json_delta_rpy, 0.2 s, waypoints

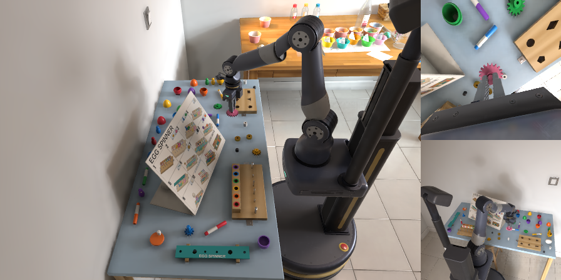R 407 -197 119, 0 0 -100, -42 -91 0, 11. Base. Camera 407 874 957, 8 -71 -70, -100 -6 -5

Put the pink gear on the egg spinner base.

{"arm": {"position": {"x": -13.0, "y": 48.0, "z": 11.3}, "rotation": {"roll": 0.3, "pitch": 0.0, "yaw": 2.6}, "grip": 0.00}, "base": {"forward": 0.1, "left": -0.1, "turn_left": 0.0}}
